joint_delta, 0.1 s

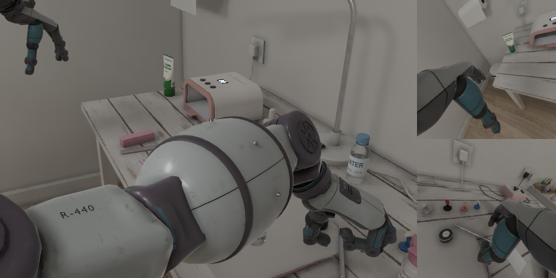R joints -12 66 37 88 38 -64 82, 471 -918 34, 18 2 -98, 10 -99 0, 28, tips 24 25 134, 25 91 135, 8 55 92. L joints 81 9 -43 95 16 -99 44, 818 -61 181, 0 0 -100, -100 0 0, 119, tips 21 13 152, 30 -130 154, 6 -130 154. Torso joints 408. Camera -145 -888 524, 85 30 -44, 33 -94 1

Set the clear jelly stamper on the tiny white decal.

R520514462485500512516491t500508500i501493500m500500500
